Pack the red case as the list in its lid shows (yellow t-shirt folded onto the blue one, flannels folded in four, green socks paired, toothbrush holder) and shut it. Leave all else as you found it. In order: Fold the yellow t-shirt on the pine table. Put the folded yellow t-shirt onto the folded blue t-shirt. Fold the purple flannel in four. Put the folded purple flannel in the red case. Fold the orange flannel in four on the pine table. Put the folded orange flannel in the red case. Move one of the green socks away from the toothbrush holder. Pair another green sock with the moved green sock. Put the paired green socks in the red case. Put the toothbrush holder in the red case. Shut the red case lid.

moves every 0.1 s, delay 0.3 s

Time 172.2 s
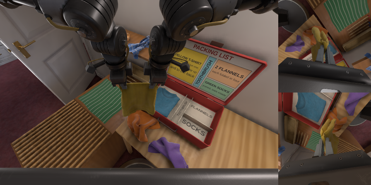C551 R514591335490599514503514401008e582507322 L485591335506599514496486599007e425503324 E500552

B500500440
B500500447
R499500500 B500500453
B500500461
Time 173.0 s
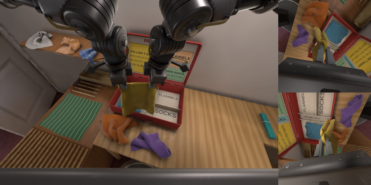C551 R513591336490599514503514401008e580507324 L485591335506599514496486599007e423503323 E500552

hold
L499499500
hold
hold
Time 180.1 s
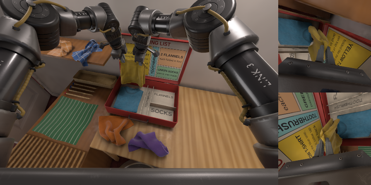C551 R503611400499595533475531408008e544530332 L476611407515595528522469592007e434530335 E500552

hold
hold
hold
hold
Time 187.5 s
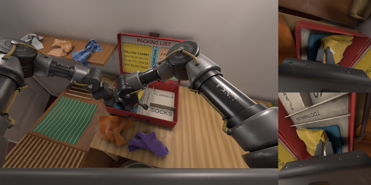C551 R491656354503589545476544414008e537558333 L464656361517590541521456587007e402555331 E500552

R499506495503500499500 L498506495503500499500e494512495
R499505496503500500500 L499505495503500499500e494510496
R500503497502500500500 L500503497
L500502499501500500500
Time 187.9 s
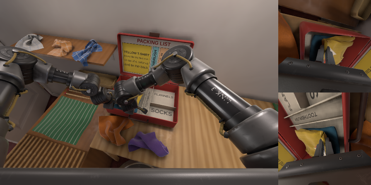C551 R491659352504587548476548416008e534561331 L463659359518588545520452586007e398561329 E500552

R500501500
hold
hold
hold
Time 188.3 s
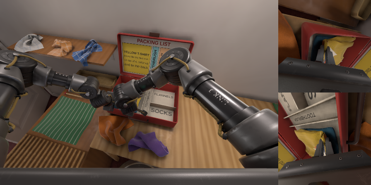C551 R491660351504586550476550416008e533562331 L463660358518587546520451585007e397563328 E500552

hold
R500501499498500500500 L500501500498500501500
R500502499495500501500 L500502500495500501500
R501502500493500502500 L501502500493501501500
R501501500493500502503 L501502499493501502503
R500500500493500502500 L500501499493500502500
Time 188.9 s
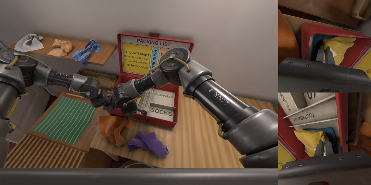C551 R491661351504588547476547415008e534562332 L463660358517588544520453586007e398562329 E500552

R499500499493499502514 L500500499493500502514
R500500499493499502500 L499500499493500502500
R500500498493500502500 L500500499493500502500
R500499499494500502500 L500499499494500501500
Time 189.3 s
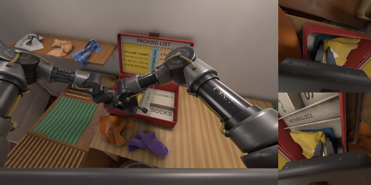C551 R491661351501593538475537410022e539562333 L463661358516593534522463590022e401560330 E500552

R500499499495500501500 L500498499495500501500
R499498499496500501500 L500498499495501501500
R499497499496500501500 L500497499495501502500
R501496500495500502500 L500496500496500501500
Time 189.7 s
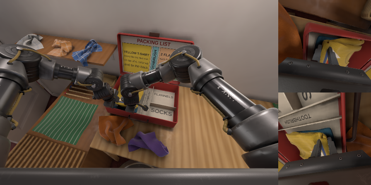C551 R490661350499596530475528407022e542561334 L463661357514596526522471593021e403559331 E500552

R501495501495500502500 L501495500496500501500
R501493501496499502500 L500493501496500501500
R500490501496499501500 L500490502495500501500
R501488502496500501500 L499488502495500500500
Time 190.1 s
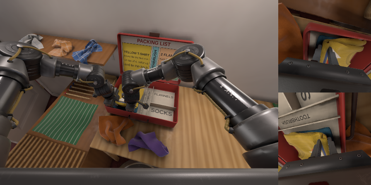C551 R491659350497597523474522406022e545561335 L463659357512597520523478595021e405557332 E500552

R502486503496500501500 L500486502496500500500
R502485503496500502500 L500484504496500501500
R502483503496500502500e508486502 L501483504496500501500
R503481504496500502500 L501481504495501501500
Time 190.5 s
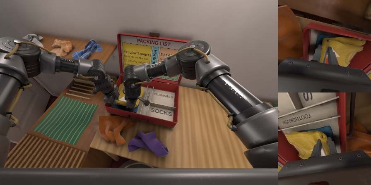C551 R491655351495598518475516405022e548557336 L463654358512598514524484596021e406553332 E500552

R502481504496500501500 L500481504496501501500e506483501
R501487502 L500488503
R501495500499500500500 L500496501499500500500
R500500500
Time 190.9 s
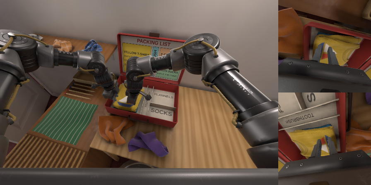C551 R492647353493599512474510404022e551552336 L463647360511599507525490596021e407547333 E500552

L500500500
R501500499 L500499499
R509496496500499501500 L500495493500501500500
R517492493499498501503 L500491487500502501503
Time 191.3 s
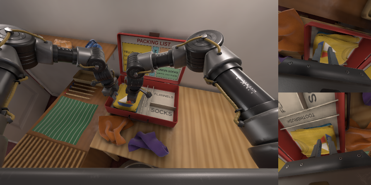C551 R492646353493599511474509404022e551551336 L463646360511599506525491597021e408546333 E500552

R522490491498498501500 L502490483500502501500
R522490491498498501504 L503491481499503501504
R522491491498498501500 L503493481499503500500
R522491492498497501500 L503494481499503500500
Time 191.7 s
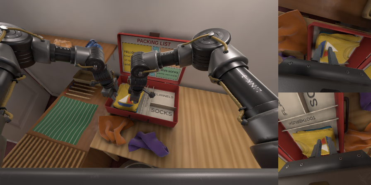C551 R498643350491599510476507403025e559549337 L463643356510599506527491596024e407544332 E500552

R522492492498497501500e526490499 L504496480499502501500
R522492492499498502503 L505497479499503501500
R522493492498498501500 L506498478499503501503
R523493492498498501500 L506498477499503500500
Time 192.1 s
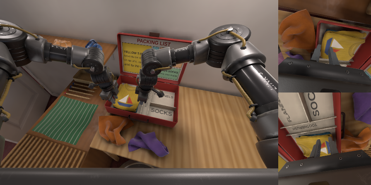C551 R507639347489599507480505402026e570546337 L465640348509599505530493595025e406542332 E500552

R523494493498498501500 L507499477499503500500e508496502
R523495493498498501503 L507499476
R523495493499497501500 L508499476500502501500
R524496493500497502500 L508500474499503501500
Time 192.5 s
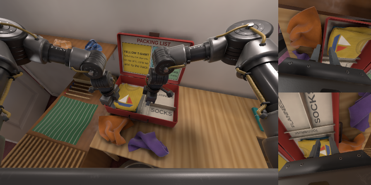C551 R516637344487599505483502402029e581544336 L467640338509600503535494594028e408541332 E500552

R523496494500497502500 L509502473500504501503
R523497494500498502505 L511504471500504501500
R524496494500497502500 L514507467501504501500
R525496494500497502500 L517510463501505501500
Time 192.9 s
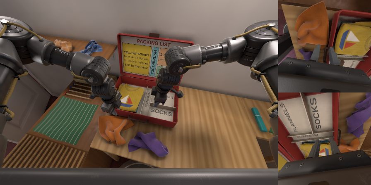C551 R526635341484599503487501401032e593543333 L471640328508600503538494592028e412542334 E500552

R525496494500497501500 L519513461501505502500e545512507
R525497493500498501504e526496487 L520516460501504502500e552514506
R524497494500498502500e526496486 L519517462501504501500
R524497494500497502500 L519517464501504501503
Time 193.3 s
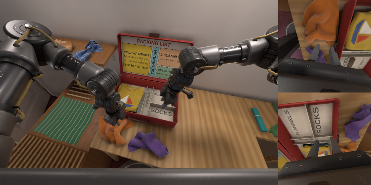C551 R536634339482598503491501400037e605543329 L477644313507600504544494589031e426545337 E500552

R524497493500497502500 L517518467501505501500
R525497493500498502505 L515518470501505501500
R525498493500498502500 L511516477501504501500
R524498494501497501500 L507515483501504501500
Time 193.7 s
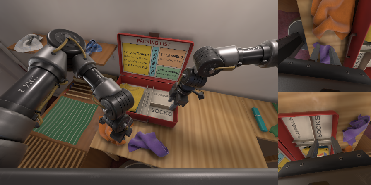C551 R546632336479598503494501400041e616542322 L485651298505600505550493586034e448554336 E500552

R524498494501497501500 L504514489
R524499494500497502504 L502513493
R525499493500498502500 L501512496
R524500494500498501500 L501512496
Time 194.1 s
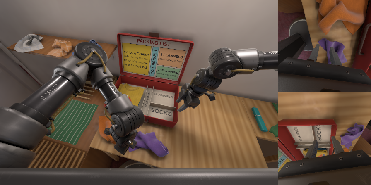C551 R556631334476597503498502400046e627542314 L489658290504600506554493584034e459562334 E500552

R515500496 L500512496501500500500
R505500498500499500500 L500512497
L500511498
L499510499
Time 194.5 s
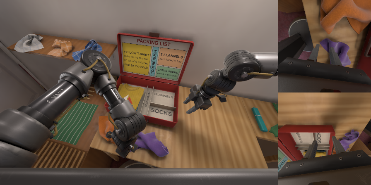C551 R565631331474597502501502400050e636544306 L489663289504600507554492584034e461567333 E500552

L499507499
L500503500
hold
hold
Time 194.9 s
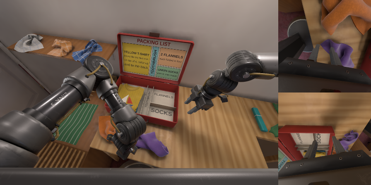C551 R566631331474597502501502400050e636544306 L489667288504600507554492583034e461571332 E500552

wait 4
L499500499
hold
hold
hold
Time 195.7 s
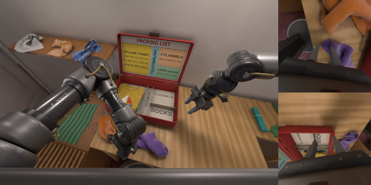C551 R566631331474597502501502400050e636544306 L489667288504600507554492584034e461572332 E500552

L500502500
L500504499
L500505499501500499500
L500505499
L500505499
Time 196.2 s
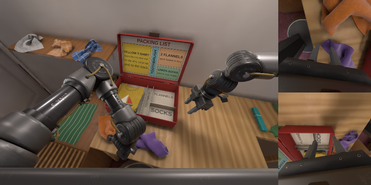C551 R566631331474597502501502400050e636544306 L489668288504600507554492584034e460572332 E500552

L500506499
L500506499
L499505499
L499505499500501500500
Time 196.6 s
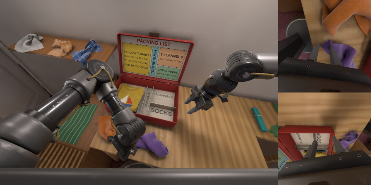C551 R566631331474597502501502400050e636544306 L489670287505600508554491583034e460575331 E500552

L500505499
L500503499e496507499
Le496506500
Re500497500 L500502499
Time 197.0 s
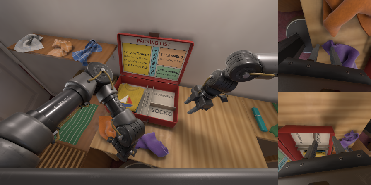C551 R566631331474597502501502400050e636544306 L489672287505600508555491583035e460577331 E500552

hold
hold
L500501500498500501494
L501500501496500502490
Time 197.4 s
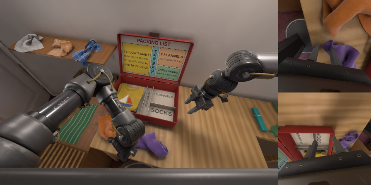C551 R566631331474597502501502400050e636543306 L489672287505600508555490583035e459578331 E500552

L501501501496499502500
L501501501496500502495
L501501502496500502500
L501501501496500502496
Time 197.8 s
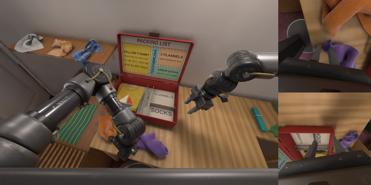C551 R566631331474597502501502400050e636543306 L489672288503600505555494583025e458577331 E500552

L501502502497500502500
L501502502497500502496
L501502502497500502500
L501502502497500502497
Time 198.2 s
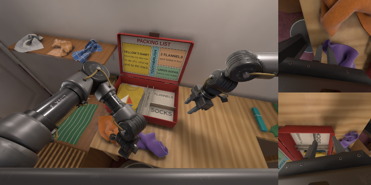C551 R566631331474597502501502400050e636543306 L490672288501600501555499584016e456576332 E500552

L502502502497500502500
L501502502497500502495
L501502502497500501500
L501502502497500501500
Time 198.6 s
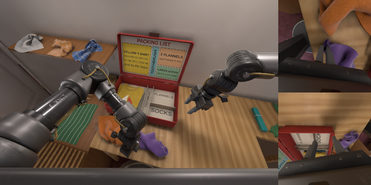C551 R566631331474597502501502400050e636543306 L490672289498600497555503584008e456576332 E500552

L501502502498500501500
hold
R500500501
hold
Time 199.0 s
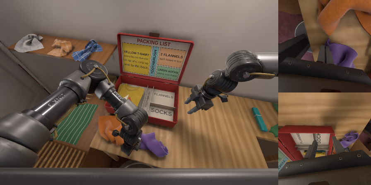C551 R566631331474597502501502400050e636543306 L491672290496600494555507583002e455575333 E500552

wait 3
L501500501
L501497501
L502493501
L503490501500499500500
